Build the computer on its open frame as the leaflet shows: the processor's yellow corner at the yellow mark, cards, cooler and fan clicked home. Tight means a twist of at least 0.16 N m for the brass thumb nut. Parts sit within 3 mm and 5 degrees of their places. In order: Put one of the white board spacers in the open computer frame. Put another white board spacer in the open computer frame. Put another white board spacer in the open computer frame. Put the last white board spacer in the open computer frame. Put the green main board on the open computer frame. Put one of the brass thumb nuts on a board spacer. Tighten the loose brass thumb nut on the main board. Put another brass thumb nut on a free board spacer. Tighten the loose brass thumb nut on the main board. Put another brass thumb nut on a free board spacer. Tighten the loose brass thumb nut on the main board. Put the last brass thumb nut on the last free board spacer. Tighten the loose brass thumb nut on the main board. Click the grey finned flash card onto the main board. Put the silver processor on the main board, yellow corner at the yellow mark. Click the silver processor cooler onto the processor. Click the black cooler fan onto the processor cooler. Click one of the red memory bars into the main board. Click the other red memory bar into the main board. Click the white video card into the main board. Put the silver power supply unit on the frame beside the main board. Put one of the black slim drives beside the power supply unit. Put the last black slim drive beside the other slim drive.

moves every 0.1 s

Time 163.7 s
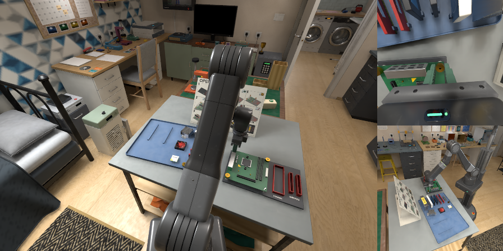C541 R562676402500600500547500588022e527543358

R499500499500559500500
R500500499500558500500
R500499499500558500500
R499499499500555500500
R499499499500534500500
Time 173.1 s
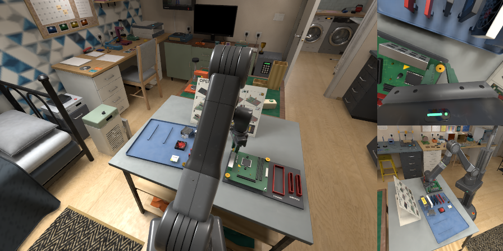C541 R562676402500600500478500598028e527544358

R500499499500441500500
R499499499500442500500
R499499500500442500500
R499499499500441499500
R499500499500441499500
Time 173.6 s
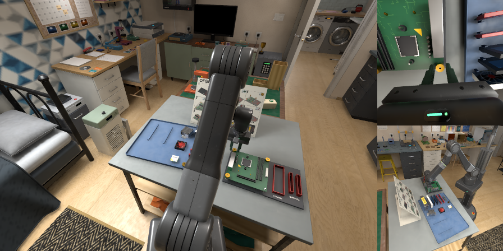C541 R562676402500600500403500523028e527544358

R499499499500442500500
R500499499500442500500
R500499499500442500500
R499499499500441500500
R499499500500441500500
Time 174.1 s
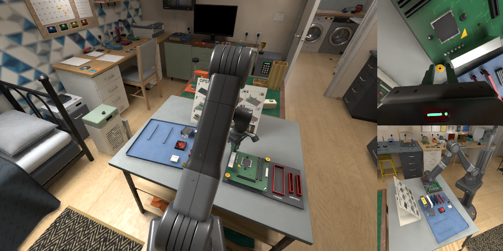C541 R562676402500600500427500431028e527544359

R499499500501442500500
R499500499501442500500
R500499499500441500500
R500499499500441500500
R499499499500442500500
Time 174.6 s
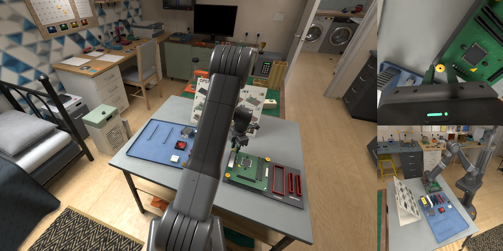C541 R562676402500600500540500408028e527544359

R499499499500446500500
R499499499501466500500
R499499499501488500500
hold
hold
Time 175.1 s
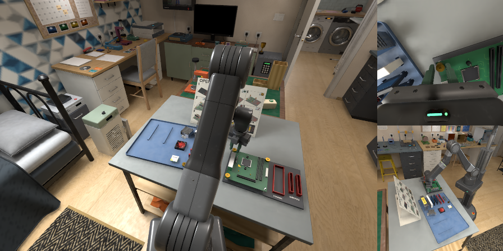C541 R562676402500600500580500441028e527544358

R500500499500500500472
hold
hold
hold
hold
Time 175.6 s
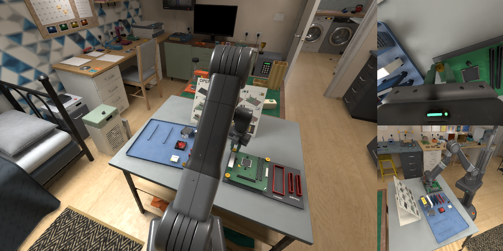C541 R562677402499600500580500441021e527544359

hold
R499499499500505500500
R499499499500525500500
R499499499500547499500
R499499499500557499500
